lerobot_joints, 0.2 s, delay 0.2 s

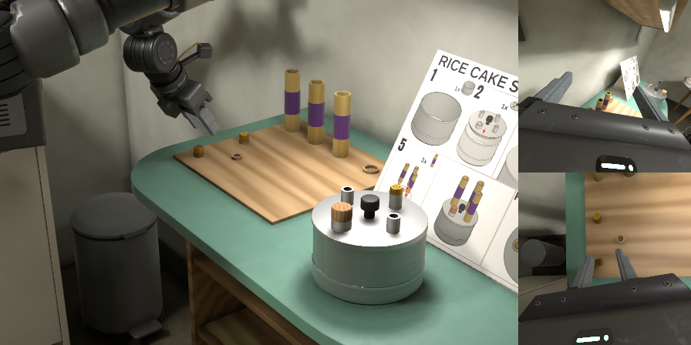R joints 105 -8 -113 123 -70 -33 15, 442 40 83, 51 23 -83, 43 -90 1, 40. L joints 54 56 -27 137 -44 -25 -82, 538 193 361, 75 -65 -7, -66 -75 -3, 110. Torso joints 693. Camera 55 -1461 734, 28 85 -44, 95 -32 -1
{"right_j1.pos": 105.1, "right_j2.pos": -8.0, "right_j3.pos": -112.6, "right_j4.pos": 122.9, "right_j5.pos": -70.0, "right_j6.pos": -33.0, "right_j7.pos": 14.7, "right_grip.pos": 36, "left_j1.pos": 53.6, "left_j2.pos": 56.2, "left_j3.pos": -27.0, "left_j4.pos": 136.6, "left_j5.pos": -44.0, "left_j6.pos": -25.1, "left_j7.pos": -81.6, "left_grip.pos": 100, "t1.pos": 693.3}

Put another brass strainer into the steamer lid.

{"right_j1.pos": 100.8, "right_j2.pos": -10.4, "right_j3.pos": -114.2, "right_j4.pos": 119.5, "right_j5.pos": -68.0, "right_j6.pos": -36.4, "right_j7.pos": 10.3, "right_grip.pos": 36, "left_j1.pos": 53.6, "left_j2.pos": 56.2, "left_j3.pos": -26.9, "left_j4.pos": 136.7, "left_j5.pos": -44.0, "left_j6.pos": -25.0, "left_j7.pos": -81.5, "left_grip.pos": 100, "t1.pos": 692.9}
